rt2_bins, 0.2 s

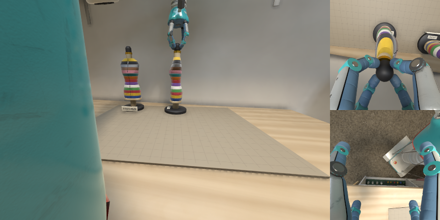R 312 -221 368, -28 -20 -94, -9 98 -19, 126, tips 0 -73 123, 72 0 123, 0 72 123, -72 0 123. L 479 491 301, -1 0 -100, -98 -19 1, 26, tips 0 20 123, 20 0 123, 0 -20 122, -20 0 122. Base. Head 56 18. Camera 130 77 188, 54 78 -31, 82 -57 0

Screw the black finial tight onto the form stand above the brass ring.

0 128 128 128 128 128 128 0 128 128 128 128 128 128 128 128 128 128 128 128 128 128 128 128 128 128 192 128 129 128 129 128 128 128 127 128 127 128 128 128 128 128 128 128
